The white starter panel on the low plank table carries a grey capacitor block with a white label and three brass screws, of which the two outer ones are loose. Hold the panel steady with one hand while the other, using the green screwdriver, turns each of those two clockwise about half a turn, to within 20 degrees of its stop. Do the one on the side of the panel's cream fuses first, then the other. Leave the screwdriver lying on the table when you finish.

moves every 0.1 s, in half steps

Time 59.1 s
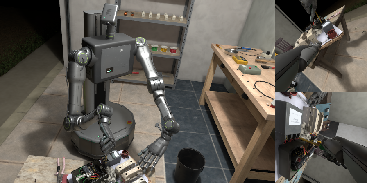C531 R472713444449543425584506446000t577614594i526552583m506554575r485553567l466551557e422737531 L549755479496600494570507571036t566377588i532330615m505317621r479328616l452354602e552678574

R490502512500536502500
R488500514500544502500
R489500518498546502500
R489500520498548502500
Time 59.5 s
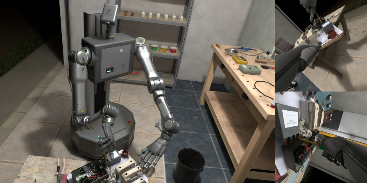C531 R470713446436544437572506431000t578614595i526552583m506555574r485553566l466551557e432738534 L549755479496600494570507571036t566377588i532330615m505317621r479328616l452354602e552678574

R489502520498550502500i500500496r500501498
R490502522500550502500
R492502522501550504500
R494500521501548504500
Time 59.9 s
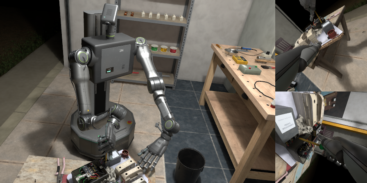C531 R467713450421544458550506414000t578613594i526553583m506555574r485553566l466551557e443736535 L549755479496600494570507571036t566377588i532330615m505317621r479328616l452354602e552678574

R495500519499544504500 Lm498513512
R497500517499536504500
R498500513499526504500
Rr500501497
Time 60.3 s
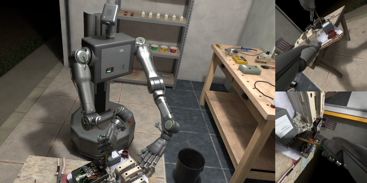C531 R466713453414543472534506406000t579613594i526553583m506555574r485553566l466551557e450734534 L548755479496600494570507571035t566377588i532330615m505318621r479328616l452354602e552678574

R499502504500510502500
R499502504
Lm498513512
Lm498513513
hold
R499500504499506504500
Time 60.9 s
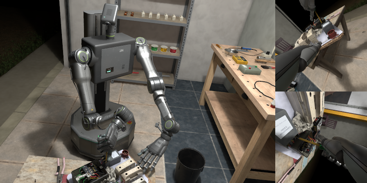C531 R466713454414544474532506405000t579613594i526553583m506555574r485553566l466551557e451734534 L549755479496600494570507571035t566377588i532330615m505318621r479328616l452354602e552678574

R499500508499512504500 Lm498512512
R500500514495522505500
R502500524493532505500
R503500530489540506500
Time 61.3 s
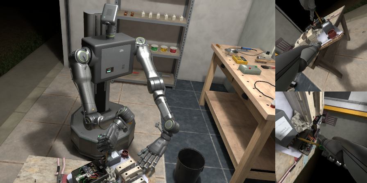C531 R466713456412543480524504403000t579613594i526553583m506555574r485553566l466551557e453733535 L549755479496600494570507571035t566377588i532330615m505318621r479328616l452354602e552678574

R503500532489542506500
R505500530489540504500
R504502524490532504500
R503500516494524503500
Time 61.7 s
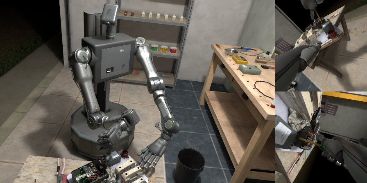C531 R467713461409541495505498400000t579613594i526554584m506555574r485554566l466551557e459731536 L549755479496600494570507571035t566377588i532330615m505318621r479328616l452354602e552678574

R500500510
hold
hold
hold
R501500508497508505500
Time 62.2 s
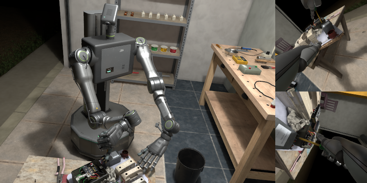C531 R467713462409541499500497400000t579613594i526554584m506555574r485554566l466551557e460730535 L549755479496600494570507571035t566377588i532330615m505318621r479328616l452354602e552678574

R502502512495512505500
R505502515492516503500
R502502514492516503500 Lm497512512
R502502510
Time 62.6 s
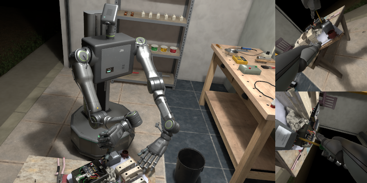C531 R467713464408540501496493400000t579613594i526554584m506555574r485554566l466551557e462730536 L549755479496600494570507571035t566377588i532330615m505318621r479328616l452354602e552678574

hold
R501500504
Lm498511512
hold
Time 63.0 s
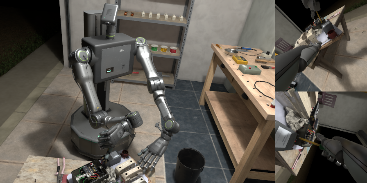C531 R468713465408540503493491401000t579613594i526554584m506555574r485554566l466551557e462730537 L549755479496600494570507571035t566377588i532330615m505318621r479328616l452354602e552678574

hold
R498498498501498504500 Lm498512512
R497498496501492504500
R497496492503482506500m500501497
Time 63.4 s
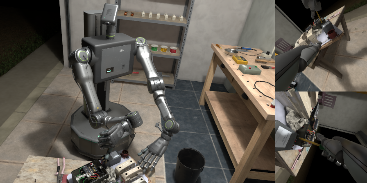C531 R468713464408539502494491401000t579613594i526554584m506555574r485554566l466552557e462731537 L549755479496600494570507571036t566377588i532330615m505317622r479328616l452354602e552678575

R498496490503476506500
R498496490503478506500 Lm498510510
R499496492501482506500m500501497
Lm498509509
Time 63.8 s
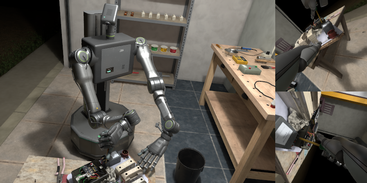C531 R467713462408537490508493401000t579613594i526553583m506554573r485553565l466551557e460734540 L549755479496600494570507571036t566377588i532330615m505317622r479328616l452354602e552678575

R498494498m500501497 Lm498510510
R498490500500498502500
R498486498500498502500 L498506514
R499484496500490502500m500502496r500501497
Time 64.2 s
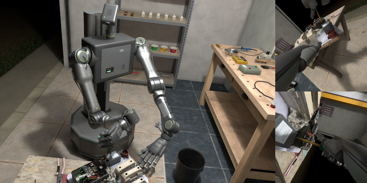C531 R467712462408537488511493401000t578613594i526552583m506553573r485552565l466551557e459734541 L549756479496600494570507571036t566377588i532330615m505317621r479328616l452354602e552678574

R500484490501478504500 Lm498511510
R502484486503466504500
R501484482505458505500m500502497l499500499
R502484477507454505500i500501499m500501500r500500501l499500501 Lm498512511
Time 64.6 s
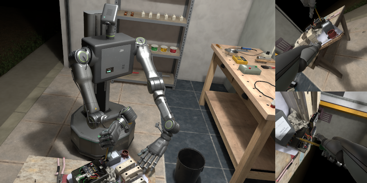C531 R467710459410535474526495403000t578613594i526552583m506553572r485552564l466551557e456736542 L549756479496600494570507571036t566377588i532330615m505318621r479328616l452354602e552678575

R502486475507452505500i500501498 Lm498512512
R504488475509452503500l500500501
R504490475509450503500i500501498l500500501 Lm498512513
R504490477510450500500i501500495m500502495r500502497l500501498
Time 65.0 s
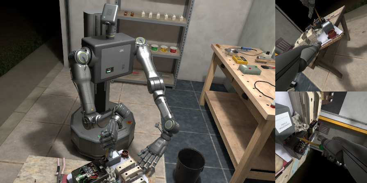C531 R468708453419535453550500414000t578613594i526553583m506553574r485552565l465551558e448738541 L549756479496600494570507571036t566377588i532330615m505317621r479328616l452354602e552678574

R504492477510450500500 Lm498512512
R506492477510452498500 Lm498511512
R506494479510452498500i500500496m500502496
R507494481508450499500
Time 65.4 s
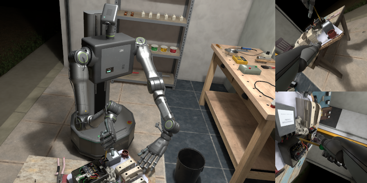C531 R470707449432537437569504428000t578613594i527552582m506553572r485552564l465551556e436738536 L549756479496600494570507571036t566377588i532330615m505317621r479328616l452354602e552678575

R509496482508450499500 Lm498510510
R509498484508450499500
R510498486508450499500
R510498490506450497500 Lm498511511
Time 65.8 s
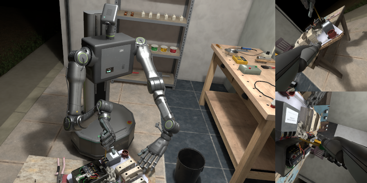C531 R473707445454540420588507453000t578613594i526552582m506553572r485552564l465551556e420735529 L549756479496600494570507571036t566377588i532330615m505317621r479328616l452354602e552678575

R511498494506450497500
R514498498504450497500r500502497
R514498500504450499500
R514498502502450500500 Lm498511511
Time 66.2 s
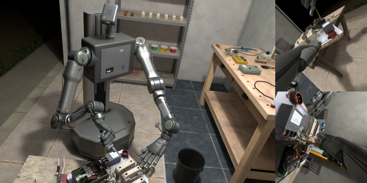C531 R476707444478542412597507479000t578613594i526552582m506553572r485552564l465551556e403730523 L549756479496600494570507571036t566377588i532330615m505317621r479328616l452354602e552678575

R514498502502450500500
R515500504502448498500
R515498506502448498500
R515500507502448498500 Lm498511510
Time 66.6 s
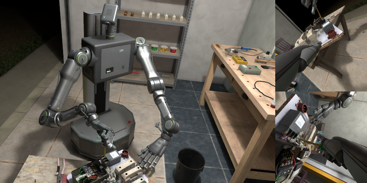C531 R480707445503542409599508507000t578613594i526552582m506553572r485552564l465551556e388722519 L549756479496600494570507571036t566377588i532330615m505318621r479328616l452354602e552678575

R515498507502450500500
R516500509502450500500
R516500509502450500500 Lm498512511
R516500511502450498500 Lm498513512
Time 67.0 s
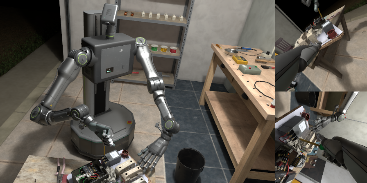C531 R484707446528542414594508534000t578613594i526552582m506553572r485552564l465551556e378714517 L549756479496600494570507571035t566377588i532330615m505318621r479328616l452354602e552678575

R514500512502450498500
R514500512502450500500 Lm498513513
R515500514502450500500
R515498514500450500500
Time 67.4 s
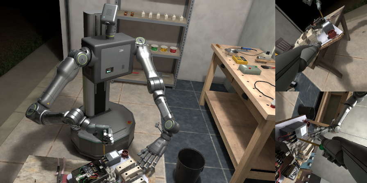C531 R487707449550543425581507559000t578613594i526552582m506553572r485552564l465551556e375708514 L548756479496600494570507571035t566377588i532330615m505318621r479328616l452354602e552678575

R515500518500450500500
R515500518500450500500
R516500520502448500500
R514500520502448500500
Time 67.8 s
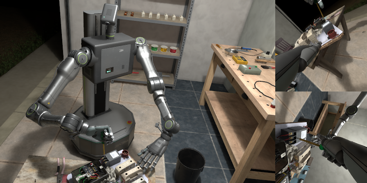C531 R490708452569543442562508578000t578613594i526552582m506553572r485552564l465551556e378706510 L548756479496600494570507571035t566377588i532330615m505318621r479328616l452354602e552678575

R514500522502448500500 Lm498513513
R512502522500450500500
R512502522500450500500
R510504521500450500500 Lm499512513
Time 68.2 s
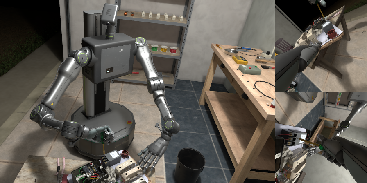C531 R493708456582543461540507591000t578613594i526552582m506553572r485552564l465551556e385705506 L549755479496600494570507571035t566377588i532330615m505318621r479328616l452354602e552678575

R510504521500452500500
R508504521500456500500 Lm499512512
R505502519500460502500 Lm498511511
R505502515500468502500 Lm498510511
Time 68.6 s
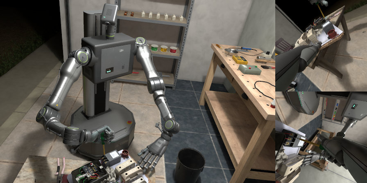C531 R494709461590542486512507599000t578613594i526552582m506553572r485552564l465551556e395705502 L549755478496600494570508571035t566377588i532330615m506318622r479328616l452354602e552678575

R502502512500476502500 Lm498511511
hold
Rm500502497r500501498l500500499 Lm497514513
R500498502 Lm497511511
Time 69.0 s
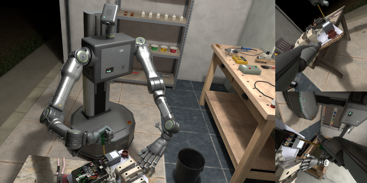C531 R495710463591542495502507600000t578613594i526551582m506553572r485552564l465551556e400704501 L549756478496600494570508571035t566377588i532330615m506318622r479328616l452354602e552678575

hold
hold
R502502502499500504500
R503508504497498507500
R503514504496498511500 Lm497511510
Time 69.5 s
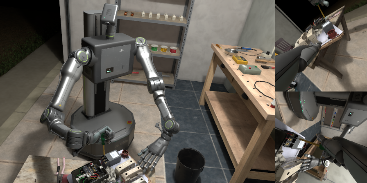C531 R495711463590544496501508600000t578614594i526551582m506552572r485552564l465551556e401704501 L549756479496600494570508571035t566377588i532330615m505318622r479328616l452354602e552678575

R501516504496498513500
R501514504496498511500
R501512504495498509500
R503508504497498507500 Lm498512512
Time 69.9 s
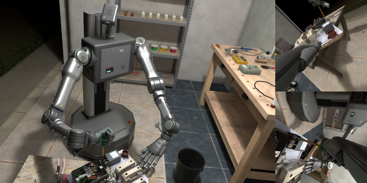C531 R495713463587548496500510600000t578614594i526551582m506552572r485552564l465551556e402705501 L549756479496600494570507571035t566377588i532330615m505318621r479328616l452354602e552678575

R503506504
R500502500500506502500
R500500498500510500500
R498500500500504500500
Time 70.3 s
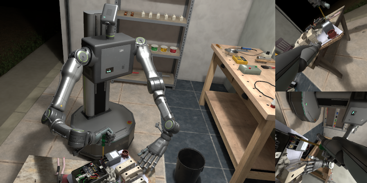C531 R495714463586550493502510599000t578614594i526551582m506552572r485552564l465551556e402705501 L549756479496600494570507571035t566377588i532330615m505318621r479328616l452354602e552678575

R499500506500496500500
R499500504500498500500
R500500502500506500500
R500500502500504500500i500501499m500501500r500500501l500500501 Lm498512513
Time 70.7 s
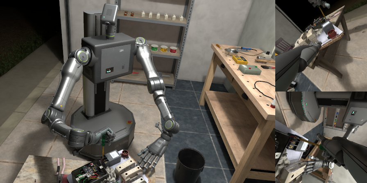C531 R495714463586550493502510599000t578614594i526551582m506552572r485552564l465551556e402705501 L549756479496600494570507571036t566377588i532330615m505318621r479328616l452354602e552678575

R499500506500496500500i500501498
R501500504500500500500r500501500
R500500500500508500500i500501498r500501500l500500501
R501502494500516500500i501500495m500502495r500502497l500501498 Lm498511511
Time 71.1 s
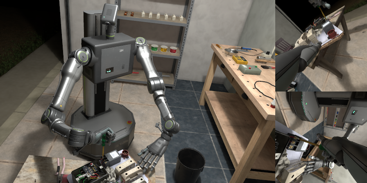C531 R495715463586550491504511599000t578613595i526552583m506553573r485552565l465551557e401706501 L549756479496600494570508571036t566377588i532330615m505318622r479328616l452354602e552678575

R501502492500516500500 Lm498510511
Lm498510510
R501500496 Lm498511511
Lm498513512
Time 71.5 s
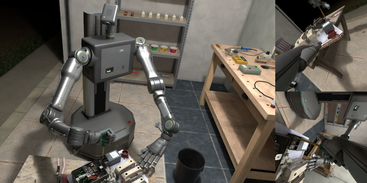C531 R495715462585551487509511599000t578613595i527551582m506552572r485552564l465551555e399706502 L549756479496600494570507571036t566377588i532330615m505317621r479328616l452354602e552678575

Rl500501499 Lm498511511
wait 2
R500500498500508498500
R499500492500518498500
R496500487500530498500 Lm498511511
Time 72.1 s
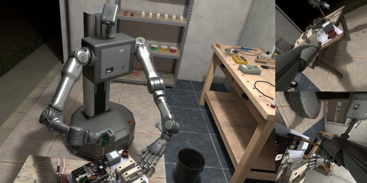C531 R495715461585551484513510599000t578613595i527551582m506552572r485552564l465551554e398706503 L549756479496600494570507571036t566377588i532330615m505317621r479328616l452354602e552678575

R495500483500540498500
R493500481500546498500
R491500481500550498500
R488500480498550498500 Lm498511510
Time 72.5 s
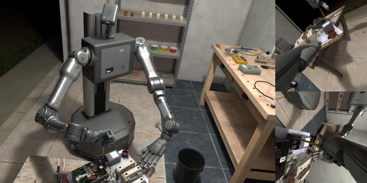C531 R494715457578551465535510593000t578614595i527551582m506552572r485552564l465551554e390707506 L549756479496600494570507571036t566377588i532330615m505317621r479328616l452354602e552678575

R487500482498550498500
R485500482498550498500
R485500484497550496500 Lm499512511
R483500485497550496500 Lm499512512
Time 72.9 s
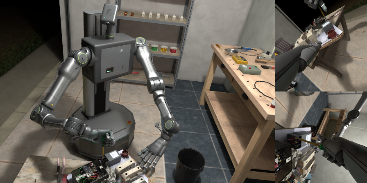C531 R491715453566551445559510580000t578614595i527551582m506552572r485552564l465551554e382709510 L549756479496600494570507572035t566377588i532330615m505318621r479328616l452354602e552678575

R482500487498550498500 Lm499513513
R482500487498550498500
R482500489498552498500
R480500489498552498500
